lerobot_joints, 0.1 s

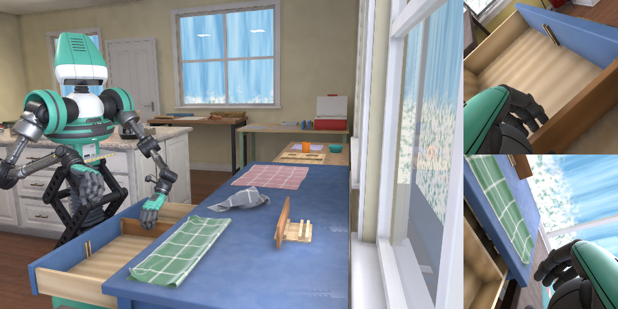R joints -6 39 7 124 9 -58 -2, 492 -390 960, 36 -48 -80, 93 25 27, 32, tips 15 23 124, 20 70 125, 4 71 125, -12 71 121, -28 73 109. L joints 46 0 -52 50 69 -62 -65, 474 -96 753, -4 -3 -100, 2 100 -3, 33, tips 15 -23 124, 23 -72 125, 4 -70 125, -13 -69 121, -27 -70 110. Torso joints 307. Base. Camera 1431 -1134 1329, -46 86 -20, 88 47 -3
{"right_j1.pos": -6.4, "right_j2.pos": 38.7, "right_j3.pos": 7.1, "right_j4.pos": 124.0, "right_j5.pos": 8.9, "right_j6.pos": -57.8, "right_j7.pos": -1.5, "right_grip.pos": 33, "right_thumb_x.pos": 15.0, "right_thumb_y.pos": 23.4, "right_thumb_z.pos": 124.2, "right_index_x.pos": 20.4, "right_index_y.pos": 70.1, "right_index_z.pos": 124.9, "right_middle_x.pos": 4.4, "right_middle_y.pos": 70.7, "right_middle_z.pos": 124.9, "right_ring_x.pos": -12.4, "right_ring_y.pos": 71.2, "right_ring_z.pos": 121.4, "right_little_x.pos": -27.7, "right_little_y.pos": 72.6, "right_little_z.pos": 109.2, "left_j1.pos": 45.7, "left_j2.pos": -0.1, "left_j3.pos": -52.1, "left_j4.pos": 49.6, "left_j5.pos": 69.0, "left_j6.pos": -61.7, "left_j7.pos": -65.0, "left_grip.pos": 34, "left_thumb_x.pos": 14.8, "left_thumb_y.pos": -23.3, "left_thumb_z.pos": 124.3, "left_index_x.pos": 22.9, "left_index_y.pos": -71.7, "left_index_z.pos": 125.4, "left_middle_x.pos": 4.3, "left_middle_y.pos": -70.0, "left_middle_z.pos": 125.5, "left_ring_x.pos": -12.9, "left_ring_y.pos": -69.5, "left_ring_z.pos": 121.4, "left_little_x.pos": -27.2, "left_little_y.pos": -70.0, "left_little_z.pos": 109.7, "t1.pos": 306.9, "forward.pos": 0.0, "left.pos": 0.0, "turn_left.pos": 0.0}

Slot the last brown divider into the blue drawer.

{"right_j1.pos": -6.4, "right_j2.pos": 38.7, "right_j3.pos": 7.1, "right_j4.pos": 124.0, "right_j5.pos": 8.9, "right_j6.pos": -57.8, "right_j7.pos": -1.5, "right_grip.pos": 34, "right_thumb_x.pos": 15.2, "right_thumb_y.pos": 23.4, "right_thumb_z.pos": 124.0, "right_index_x.pos": 20.4, "right_index_y.pos": 70.7, "right_index_z.pos": 125.0, "right_middle_x.pos": 4.4, "right_middle_y.pos": 70.7, "right_middle_z.pos": 125.0, "right_ring_x.pos": -12.4, "right_ring_y.pos": 71.5, "right_ring_z.pos": 121.4, "right_little_x.pos": -27.6, "right_little_y.pos": 72.7, "right_little_z.pos": 109.2, "left_j1.pos": 45.7, "left_j2.pos": 0.2, "left_j3.pos": -52.2, "left_j4.pos": 50.2, "left_j5.pos": 68.9, "left_j6.pos": -62.0, "left_j7.pos": -64.6, "left_grip.pos": 34, "left_thumb_x.pos": 14.8, "left_thumb_y.pos": -22.6, "left_thumb_z.pos": 124.2, "left_index_x.pos": 21.8, "left_index_y.pos": -70.8, "left_index_z.pos": 125.5, "left_middle_x.pos": 4.3, "left_middle_y.pos": -70.3, "left_middle_z.pos": 125.8, "left_ring_x.pos": -12.8, "left_ring_y.pos": -70.5, "left_ring_z.pos": 121.8, "left_little_x.pos": -27.8, "left_little_y.pos": -72.7, "left_little_z.pos": 109.7, "t1.pos": 306.9, "forward.pos": -0.1, "left.pos": -0.1, "turn_left.pos": 0.0}
